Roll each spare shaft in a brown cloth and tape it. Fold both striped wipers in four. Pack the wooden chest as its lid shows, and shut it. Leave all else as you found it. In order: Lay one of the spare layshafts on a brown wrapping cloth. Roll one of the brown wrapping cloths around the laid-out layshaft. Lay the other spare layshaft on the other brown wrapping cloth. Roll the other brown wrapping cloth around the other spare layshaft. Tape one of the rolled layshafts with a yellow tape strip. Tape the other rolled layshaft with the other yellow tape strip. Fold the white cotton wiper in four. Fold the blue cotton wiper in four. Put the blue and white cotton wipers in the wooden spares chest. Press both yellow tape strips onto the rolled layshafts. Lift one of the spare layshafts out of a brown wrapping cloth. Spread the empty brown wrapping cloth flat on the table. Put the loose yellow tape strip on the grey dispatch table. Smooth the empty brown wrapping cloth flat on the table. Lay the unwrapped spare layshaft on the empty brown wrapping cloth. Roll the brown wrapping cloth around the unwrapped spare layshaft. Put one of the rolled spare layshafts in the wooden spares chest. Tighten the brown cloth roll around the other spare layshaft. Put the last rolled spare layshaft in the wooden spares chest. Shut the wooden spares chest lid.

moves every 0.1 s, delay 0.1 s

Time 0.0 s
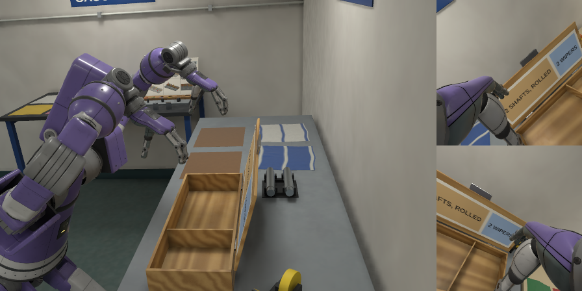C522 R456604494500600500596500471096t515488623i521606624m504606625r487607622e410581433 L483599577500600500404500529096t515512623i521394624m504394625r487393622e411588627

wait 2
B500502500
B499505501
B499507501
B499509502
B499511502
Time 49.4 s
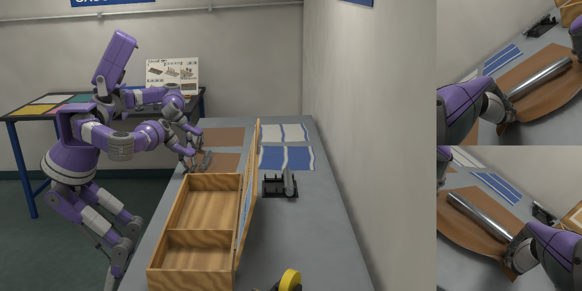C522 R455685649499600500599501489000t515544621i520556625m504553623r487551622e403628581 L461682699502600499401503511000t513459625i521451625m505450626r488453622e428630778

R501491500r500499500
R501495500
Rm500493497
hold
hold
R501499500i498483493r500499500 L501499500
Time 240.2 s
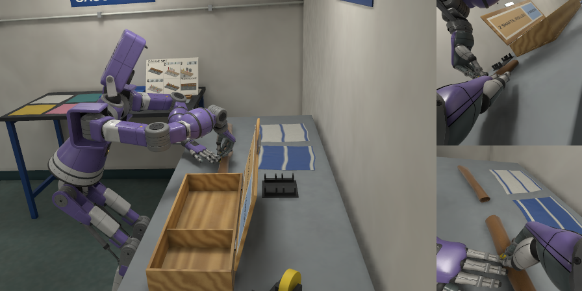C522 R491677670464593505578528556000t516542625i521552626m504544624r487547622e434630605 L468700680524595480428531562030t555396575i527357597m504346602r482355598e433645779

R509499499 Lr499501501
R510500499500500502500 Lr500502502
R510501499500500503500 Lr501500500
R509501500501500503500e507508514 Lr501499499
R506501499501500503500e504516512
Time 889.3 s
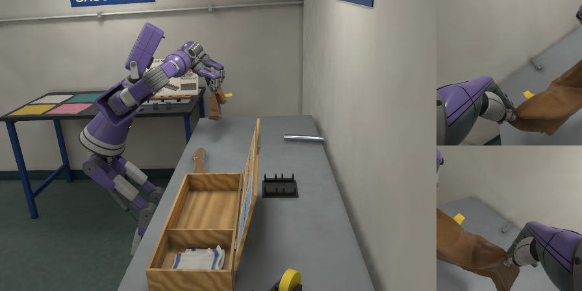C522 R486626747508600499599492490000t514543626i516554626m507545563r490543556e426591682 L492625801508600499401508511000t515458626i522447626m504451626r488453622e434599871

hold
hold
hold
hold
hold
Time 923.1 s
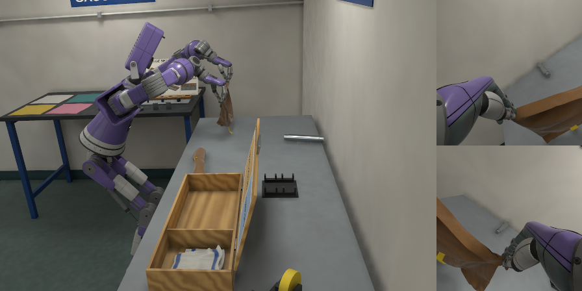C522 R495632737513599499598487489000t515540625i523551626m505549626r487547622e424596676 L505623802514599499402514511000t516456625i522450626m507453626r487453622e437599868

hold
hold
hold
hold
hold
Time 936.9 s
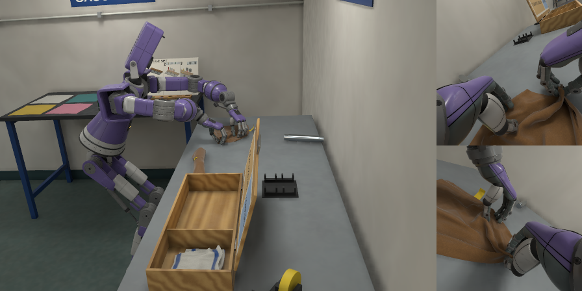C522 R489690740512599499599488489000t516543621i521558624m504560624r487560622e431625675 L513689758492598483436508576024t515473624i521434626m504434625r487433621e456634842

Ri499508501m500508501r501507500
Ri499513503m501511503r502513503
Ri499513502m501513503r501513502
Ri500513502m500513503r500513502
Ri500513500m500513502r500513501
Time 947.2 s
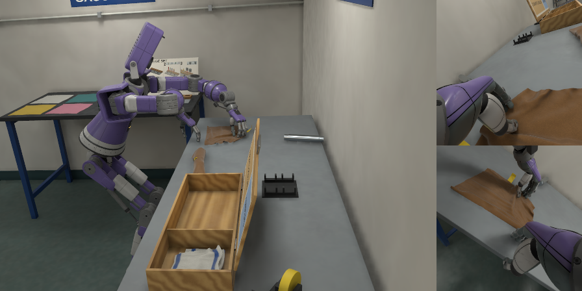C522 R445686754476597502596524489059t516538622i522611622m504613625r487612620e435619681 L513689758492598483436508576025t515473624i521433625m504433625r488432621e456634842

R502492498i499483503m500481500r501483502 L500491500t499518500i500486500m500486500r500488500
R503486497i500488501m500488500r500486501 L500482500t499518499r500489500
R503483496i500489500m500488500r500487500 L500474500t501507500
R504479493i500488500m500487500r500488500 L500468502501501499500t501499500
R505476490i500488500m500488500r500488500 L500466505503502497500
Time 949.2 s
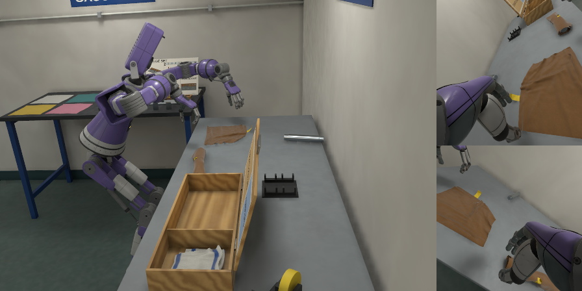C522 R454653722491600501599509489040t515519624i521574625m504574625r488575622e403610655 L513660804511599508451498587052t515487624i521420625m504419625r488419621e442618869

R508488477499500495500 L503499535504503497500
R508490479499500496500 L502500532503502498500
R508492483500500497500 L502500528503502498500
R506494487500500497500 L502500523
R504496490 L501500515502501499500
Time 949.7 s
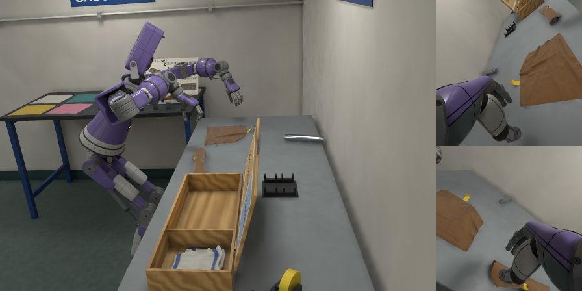C522 R458648711498600501599502489040t515519624i521574625m504574625r488575622e394613651 L514660821516598513455495589052t515487624i521420625m504419625r488419621e436620876

R502498495 L500500508
R501499498
hold
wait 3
L500499499
hold
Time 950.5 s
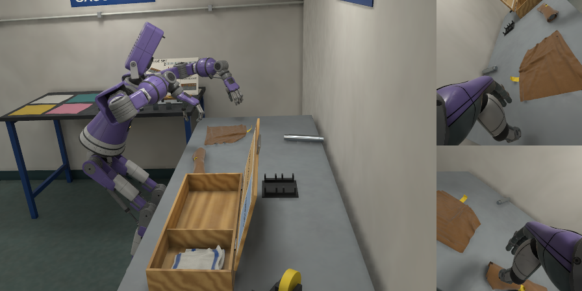C522 R459647709499600500599501489040t515519624i521574625m504574625r488575622e392614651 L514660824516598514455494589052t515487624i521420625m504419625r488419621e435620877

hold
hold
B502500497
B507500488
B515501474
B524501459
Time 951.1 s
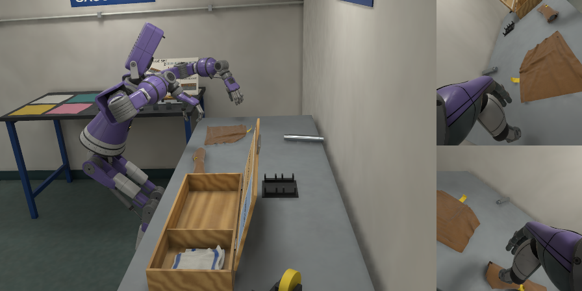C522 R459647707499600500599501487040t515519624i521574625m504574625r488575622e391614649 L516660821517598514457495590052t515487624i521420625m504419625r488419621e441620874

R503501499500500500500 B532501447
R502501499 B538501438
B542501431
B546500424
B547500421
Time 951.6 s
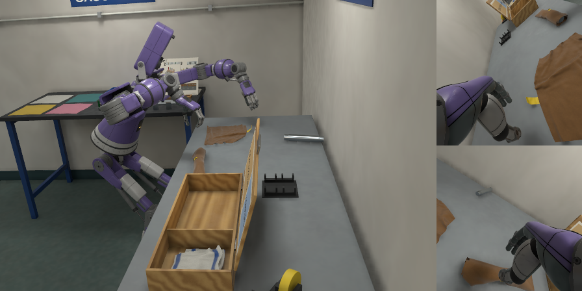C522 R461647685500600500594501467040t515519624i521574625m504574625r488575622e381614642 L540660784519598510477494597052t515487624i521420625m504419625r488419621e480620850

B548500420
B546500423
B543500428
B537501438
B531501448
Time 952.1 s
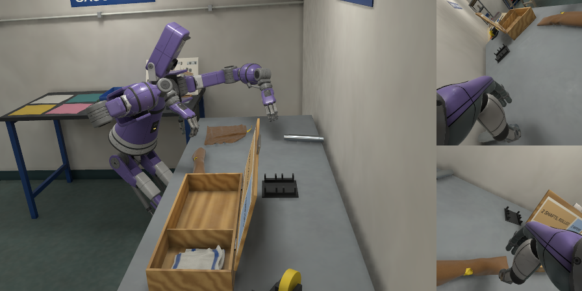C522 R457647658500600501583501444040t515519624i521574625m504574625r488575622e370614637 L558660734521598505502494600052t515487624i521420625m504419625r488419621e513620818

B524501459
B516501472
B507500487
hold
hold
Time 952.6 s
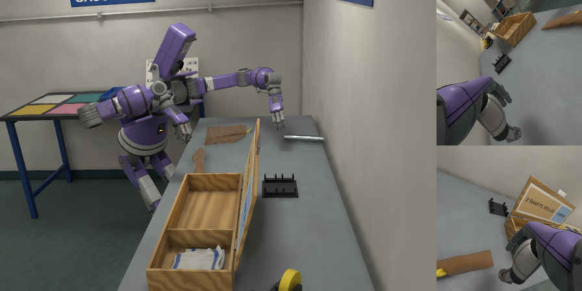C522 R452647645500600501575501434040t515519624i521574625m504574625r488575622e363614635 L562660707521598503515494599052t515487624i521420625m504419625r488419621e528620796

hold
hold
hold
hold
L503501503
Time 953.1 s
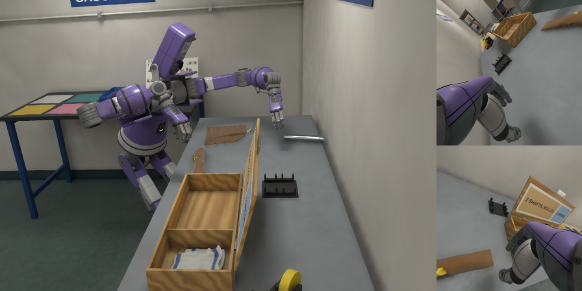C522 R452647645500600501575501434040t515519624i521574625m504574625r488575622e363614635 L562660708521598502515494599052t515487624i521420625m504419625r488419621e528620797

L507504507500501499500
L513506511500502498500
L517508515499502498500
L520510519499502497500
L522511520500503497500
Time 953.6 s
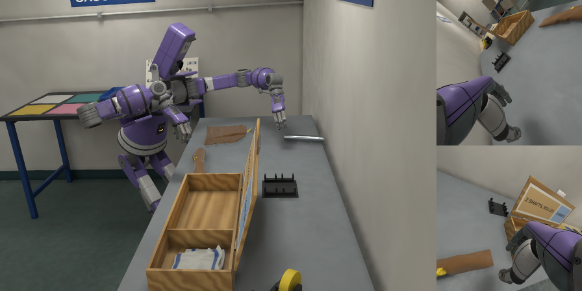C522 R452647645500600501575501434040t515519624i521574625m504574625r488575622e363614635 L566662712523597501517494598052t515487624i521420625m504419625r488419621e528621799

L523512521500503497500
L524512521500503497500
L524512522499503496500
L524512522499503496500e498502508
L521511520500503497500
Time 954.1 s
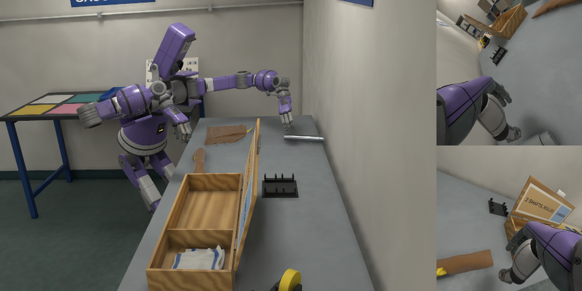C522 R452647645500600501575501434040t515519624i521574625m504574625r488575622e363614635 L579669724530595499522494597052t515487624i521420625m504419625r488419621e526625804

L519509517500503497500
L514507513
L510504509500501499500
L505502504
L501501501
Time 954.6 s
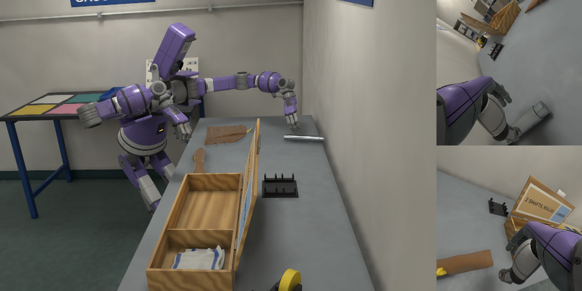C522 R452647645500600501575501434040t515519624i521574625m504574625r488575622e363614635 L586672732533595498525494597052t515487624i521420625m504419625r488419621e526626805

hold
hold
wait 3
L501500501
hold
hold
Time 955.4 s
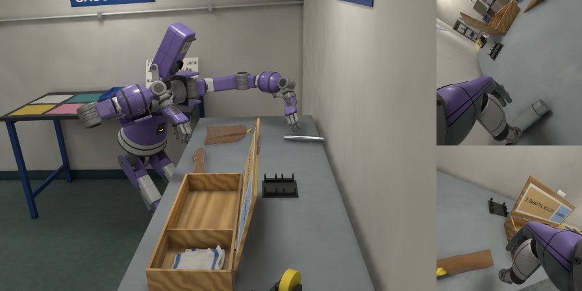C522 R452647645500600501575501434040t515519624i521574625m504574625r488575622e363614635 L587672732533594498526493596052t515487624i521420625m504419625r488419621e526626805

hold
L502502499499500500500
L504503498499501500500
L508506498498501500500
L510507497498502500500
L512510496498502501500
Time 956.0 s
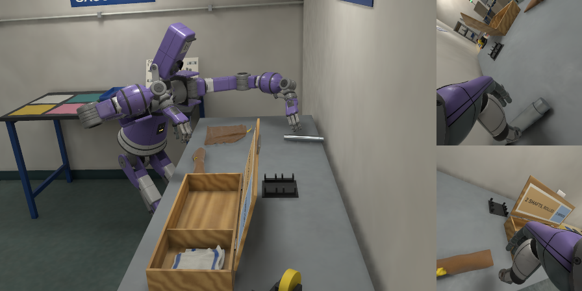C522 R452647645500600501575501434040t515519624i521574625m504574625r488575622e363614635 L589674732533594496526495596052t515487624i521420625m504419625r488419621e527628802

L513512496497503501500
L512515497497502501500
L510516497498502501500
L508517497499501500500
L506517497
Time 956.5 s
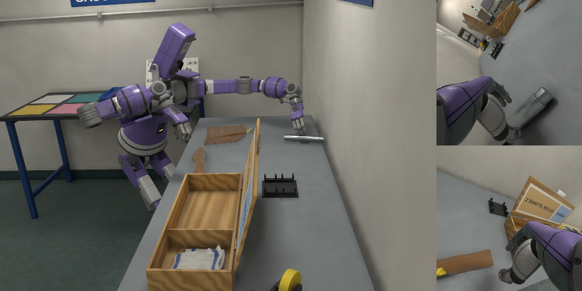C522 R452647645500600501575501434040t515519624i521574625m504574625r488575622e363614635 L595681730531595490531500595052t515487624i521420625m504419625r488419621e529632794

L505517498
L504514499
L502511500
L501508500
hold
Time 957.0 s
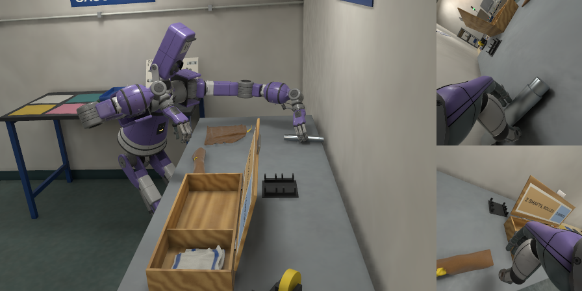C522 R452647645500600501575501434040t515519624i521574625m504574625r488575622e363614635 L597688729531595490531500595052t515487624i521420625m504419625r488419621e529635791

hold
hold
Lt500495500i500505500m500505500r500505500
hold
Lt500495500i500505500m500505500
Lt500496500i500504500m500505500r500505500
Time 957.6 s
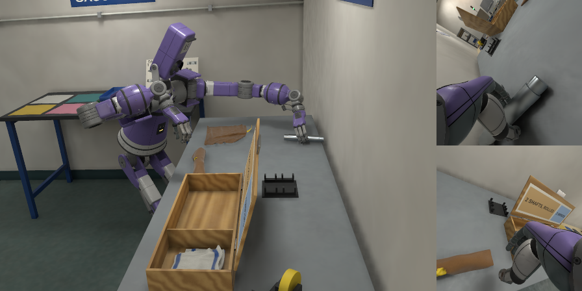C522 R452647645500600501575501434040t515519624i521574625m504574625r488575622e363614635 L597689729531595490531500595044t515483624i521424625m504424625r488423621e529635790

Lt500496500i500504500m500505500
Li500504500m500505500r500504500
Lt500496500i500504500m500505500r500504500
Lt500496500i500504500m500505500r500504500
Lt500501500i500504500m500505500r500504500
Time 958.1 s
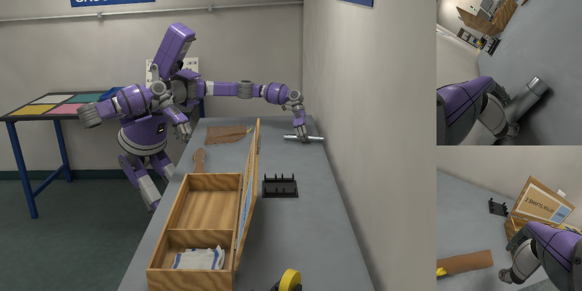C522 R452647645500600501575501434040t515519624i521574625m504574625r488575622e363614635 L597689729531595490531500595034t515479624i521429625m504430625r488428621e529635790

Li500504500m500500499r500504500
Li500504500m500500499r500504500
Li500504500r500504500
Lt501493499i500503499m500503500r500501500
Lt502481496i500508497m500506499r500502499
Lt503470491i499514495m500509497r500504499
Lt503470490i499516494m500510496
L500500500t502470490i499517494m501511496
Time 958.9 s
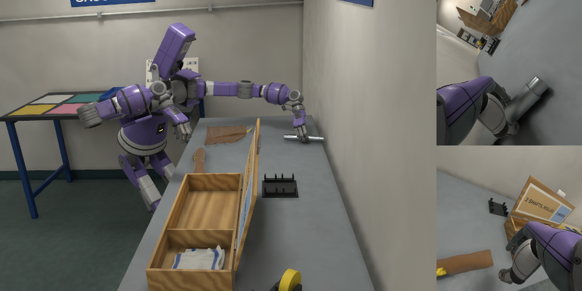C522 R452647645500600501575501434040t515519624i521574625m504574625r488575622e363614635 L597689729531594490531500595028t515476624i521434625m504432625r487433621e529635790

Lr501505499
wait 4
L500499500
L499497501
L498495501
L497493501
L496490501
L496488501
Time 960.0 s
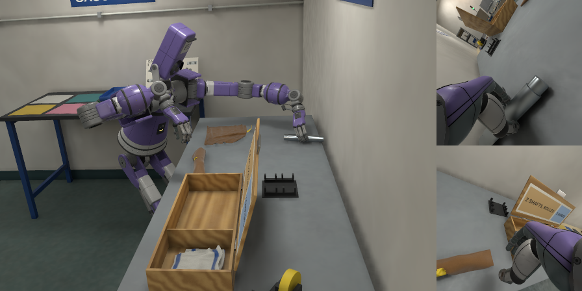C522 R452647645500600501575501434040t515519624i521574625m504574625r488575622e363614635 L596689730531595491531499595027t516477624i521434625m504433625r488434621e529635792

L496488500
L497490500
L498489500
Lt498470490i499517495r500504499
hold
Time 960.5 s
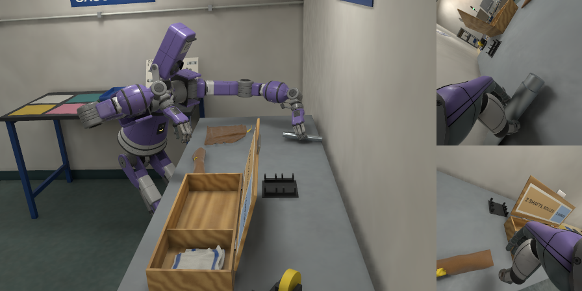C522 R452647645500600501575501434040t515519624i521574625m504574625r488575622e363614635 L595686730531595490530500595027t518476624i521434625m505433625r488436621e528634794

hold
hold
hold
L498494500
hold
L498494500t497471490i500518494
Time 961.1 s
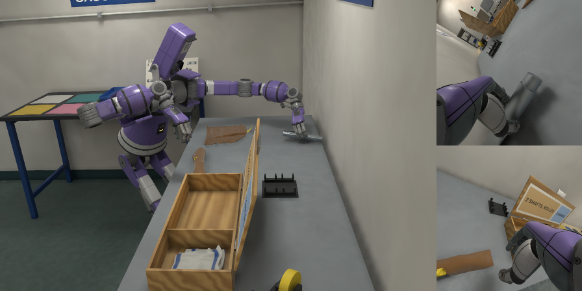C522 R452647645500600501575501434040t515519624i521574625m504574625r488575622e363614635 L595685730531595490531500595027t518476624i521434625m505433625r488437621e528634794

hold
hold
L496495501
L493496502500499500500t496471490e499496510
L489497504e498497515
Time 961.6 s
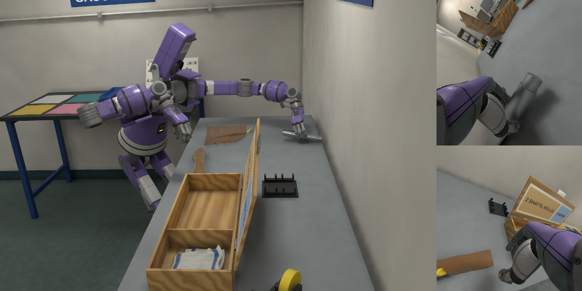C522 R452647645500600501575501434040t515519624i521574625m504574625r488575622e363614635 L594685730531595490531500595027t517476624i522434625m505433625r488437621e528634795

L486497505500498500500e497496520
L482498506500497500500e496497524
L480498506499497500500e495497525
L480498507499497500500e494496524
L480498506500497500500e494496521
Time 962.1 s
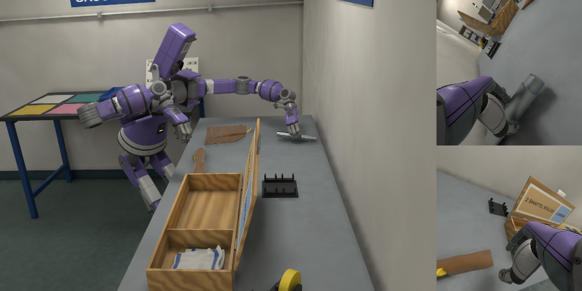C522 R452647645500600501575501434040t515519624i521574625m504574625r488575622e363614635 L587686732531595491526500596027t516476624i522434625m505433625r488436621e526633805

L480498507500496500500e494496520
L479497507500496500500e494496519
L480497508500495500500e493496519
L480496507500495501500e493496517
L480496507500495501500
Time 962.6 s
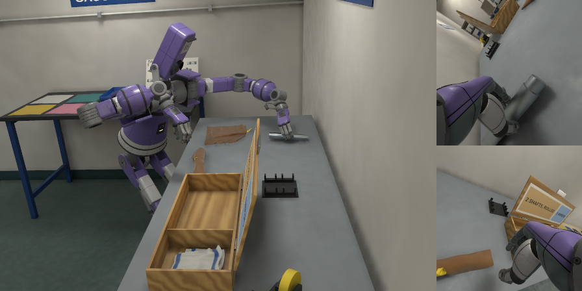C522 R452647645500600501575501434040t515519624i521574625m504574625r488575622e363614635 L576687735532594494518500598028t515476624i522434625m505433625r488436621e521631817

L479497507500495501500
L480497508500495500500
L480496507500495500500
L481496507500495500500i499517494m500511496r500502500
L482497506500494501500
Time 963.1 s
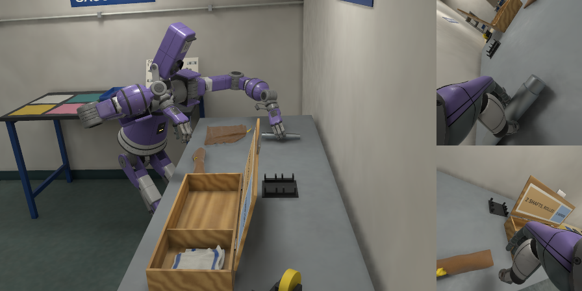C522 R452647645500600501575501434040t515519624i521574625m504574625r488575622e363614635 L566687739533594497509500600028t515476624i522434626m505433625r488436621e516629825

L487497505500494501500
L491498503500495501500
L496499501
L498501500501498501500
L499500500
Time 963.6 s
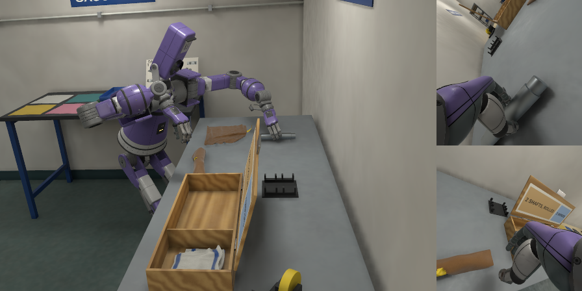C522 R452647645500600501575501434040t515519624i521574625m504574625r488575622e363614635 L562688740533594499502500600028t514476624i522434626m504433625r487435621e514629828

hold
hold
L500500501500500500500t499477493i499513496m500509497
Lt500492498i500504499m500503499r500501500
L499500501500500500500t500501500i500499500m500499500r500499500
Lt500501500i500499500m500499500r500498500
